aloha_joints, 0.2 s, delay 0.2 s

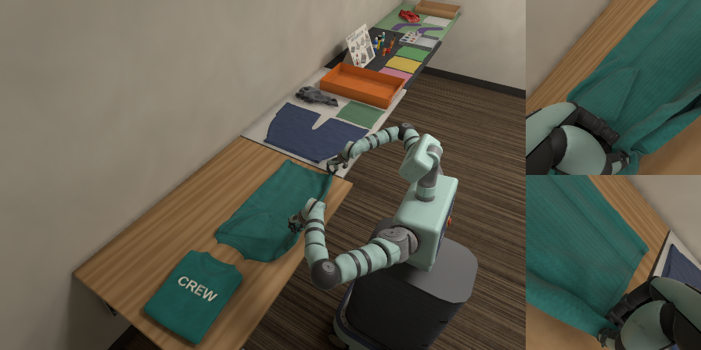R joints 72 76 -69 114 80 -74 84, 524 -258 58, -14 0 -99, 99 1 -14, 0, tips 13 36 102, 17 49 105, 4 47 104. L joints 80 87 -62 130 99 -87 92, 455 250 147, -18 -1 -98, -98 -1 18, 0, tips 15 -37 103, 18 -49 105, 4 -46 104. Torso joints 191. Base. Camera 75 1070 1302, 41 -60 -68, -83 -56 0
[1.390, 1.525, -1.091, 2.268, 1.724, -1.526, 1.610, 0.00, 0.015, -0.037, 0.103, 0.018, -0.049, 0.105, 0.004, -0.046, 0.104, 1.258, 1.333, -1.199, 1.994, 1.391, -1.295, 1.460, 0.00, 0.013, 0.036, 0.102, 0.017, 0.049, 0.105, 0.004, 0.047, 0.104, 0.191, 0.000, 0.000, 0.000]

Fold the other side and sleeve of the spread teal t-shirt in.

[1.452, 1.416, -1.072, 2.051, 1.747, -1.561, 1.502, 0.00, 0.015, -0.051, 0.096, 0.016, -0.035, 0.100, 0.004, -0.042, 0.102, 1.314, 1.284, -1.205, 1.880, 1.532, -1.346, 1.373, 0.00, 0.015, 0.050, 0.096, 0.017, 0.036, 0.100, 0.004, 0.043, 0.102, 0.191, 0.000, 0.000, 0.000]
